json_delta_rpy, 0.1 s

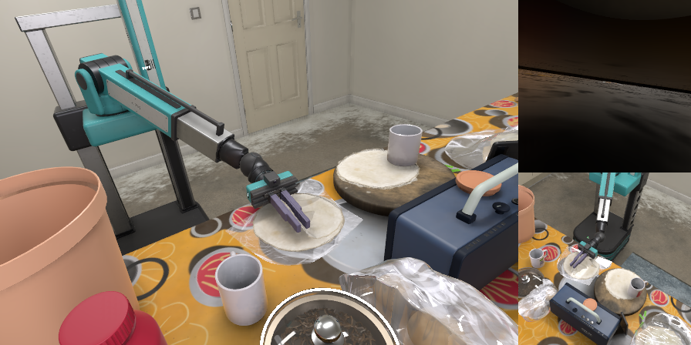R 865 272 786, 99 -5 -14, 5 100 0, 13. Camera 1330 -21 1246, -79 35 -50, 47 87 -12

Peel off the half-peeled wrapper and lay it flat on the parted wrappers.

{"arm": {"position": {"x": 0.0, "y": -2.1, "z": 0.0}}}
